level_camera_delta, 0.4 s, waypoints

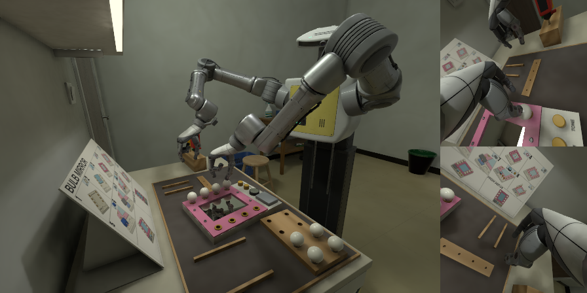R -153 305 837, 0 100 0, -90 0 -43, 25, tips 14 22 134, 16 79 135, 7 47 80, -11 43 71. L -13 335 706, -7 100 2, 94 7 -33, 21, tips 14 -24 134, 16 -77 136, 7 -46 80, -11 -43 71. Base. Camera 426, -1 29 96, 100 5 0

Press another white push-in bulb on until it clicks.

R498501499500500500501t500499500i500500500m500500500r500500500 L499503500501500501503t500502501i500498500m500500499r500500500 B500500500
